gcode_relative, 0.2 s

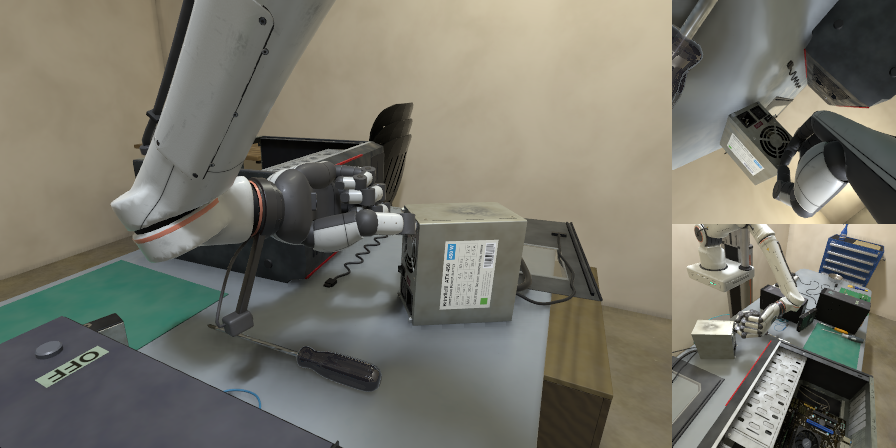R 421 464 146, 50 -86 -1, 83 49 -27, 0, tips 24 54 155, 26 76 156, 9 64 90, -14 60 80, -31 59 72. Camera -50 318 314, 82 46 -33, 49 -87 -1

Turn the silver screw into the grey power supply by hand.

G91 G1 X-0.4 Y0.8 Z0.2 A8.5 B-13.7 C-0.7 S0.0
M100 (thumb) 0.1 -2.9 1.9
M100 (index) 0.4 3.0 1.4
M100 (middle) 0.0 0.6 -1.0
M100 (ring) 0.2 0.7 0.2
